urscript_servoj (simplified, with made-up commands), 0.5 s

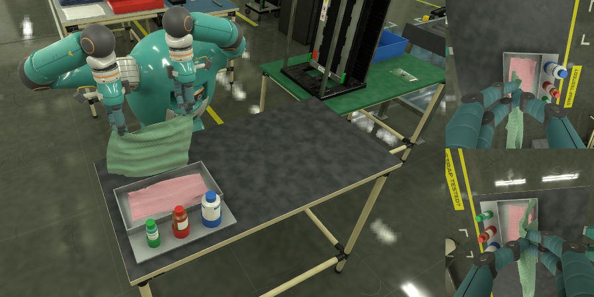R joints 152 92 -86 93 110 -111 -139, 486 -357 276, 12 -2 -99, -99 9 -12, 0, tips 0 4 142, 12 17 144, -12 15 146. L joints 156 8 -69 33 -79 109 58, 496 -168 286, 13 -2 -99, 99 -9 13, 0, tips 0 -3 143, 12 -10 144, -12 -1 146. Torso joints 322. Base. Camera 1188 -483 798, -64 40 -66, 52 85 1
right: servoj([2.6592, 1.6114, -1.4971, 1.6233, 1.9276, -1.9412, -2.4264])
right: rq_move(255)
right: set_thumb([0.000, 0.004, 0.142])
right: set_index([0.012, 0.017, 0.144])
right: set_middle([-0.012, 0.015, 0.146])
left: servoj([2.7247, 0.1382, -1.1968, 0.5817, -1.3739, 1.9083, 1.0068])
left: rq_move(255)
left: set_thumb([0.000, -0.003, 0.143])
left: set_index([0.012, -0.010, 0.144])
left: set_middle([-0.012, -0.001, 0.146])
set_torso([0.322])
set_base([0.000, 0.000, 0.0000])

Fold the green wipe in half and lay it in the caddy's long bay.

right: servoj([2.5745, 1.6378, -1.5072, 1.6964, 1.9052, -1.8403, -2.4131])
right: set_thumb([0.000, 0.013, 0.137])
right: set_index([0.012, 0.015, 0.143])
right: set_middle([-0.012, 0.003, 0.142])
left: servoj([2.6929, 0.1421, -1.2078, 0.6043, -1.3843, 1.8805, 1.0093])
left: rq_move(254)
left: set_thumb([0.000, -0.013, 0.137])
left: set_index([0.012, -0.006, 0.143])
left: set_middle([-0.012, 0.010, 0.141])
set_base([0.000, 0.000, 0.0005])
